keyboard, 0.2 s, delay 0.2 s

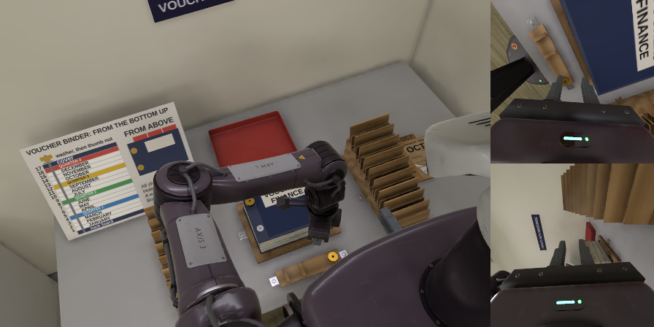R 266 896 451, -33 0 94, 5 100 2, 25. L 102 922 422, 0 100 0, 20 0 98, 36. Base. Camera 1034, -7 82 57, 100 9 0

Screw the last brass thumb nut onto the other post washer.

L> d14 f15 s9 q18
